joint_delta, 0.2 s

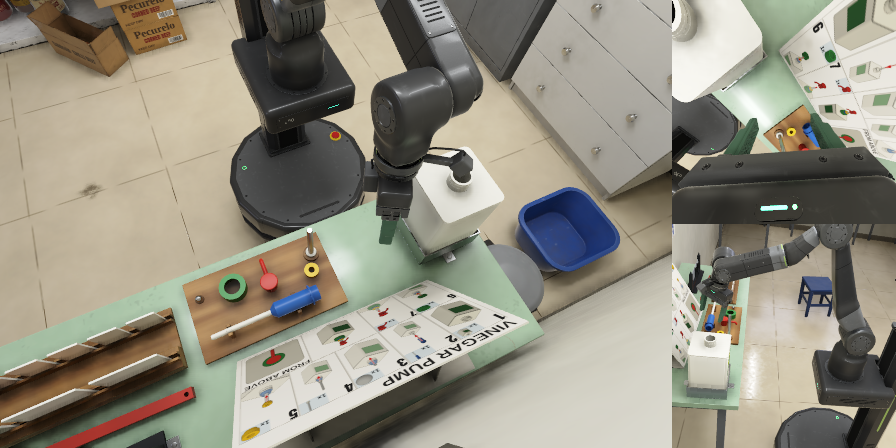R joints -3 32 78 -4 59 -55, 613 -53 972, 18 -5 -98, 84 -51 18, 75. Torso joints 392. Camera 829 -269 1546, -38 21 -90, 42 91 4

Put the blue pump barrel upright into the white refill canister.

R524527506473470412492
